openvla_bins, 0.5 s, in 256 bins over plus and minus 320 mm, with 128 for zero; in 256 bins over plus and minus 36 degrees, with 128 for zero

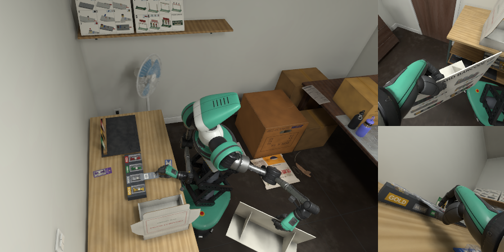R -218 333 1743, -90 20 38, -40 -73 -56, 8, tips 15 30 125, 16 62 125, 6 44 74, -10 41 64, -22 40 58. L 477 522 1396, -35 23 91, 54 -75 39, 0, tips 16 -39 124, 22 -51 126, 4 -52 125, -12 -49 122, -27 -48 109. Base. Camera 1553, 7 -70 -71

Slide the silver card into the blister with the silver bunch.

137 125 130 128 128 128 18 128 128 128 128 128 128 128 128 128 128 128 129 128 128 129 128 128 128 128 128 128 0 128 128 128 128 128 128 128 128 128 128 128 128 128 128 128 128 128 128
